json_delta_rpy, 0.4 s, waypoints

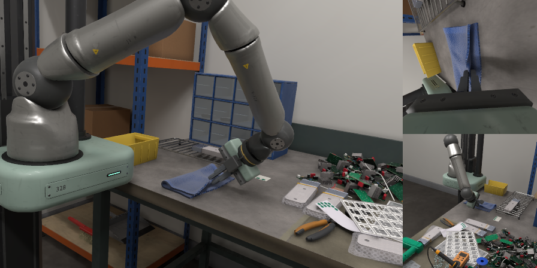R 286 346 26, -72 0 -69, 69 0 -72, 5. Camera 721 -389 322, -55 81 -20, 82 57 9

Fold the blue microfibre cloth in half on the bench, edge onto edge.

{"arm": {"position": {"x": 1.2, "y": -0.4, "z": -0.1}, "rotation": {"roll": 0.0, "pitch": -0.1, "yaw": 0.0}, "grip": 0.06}}
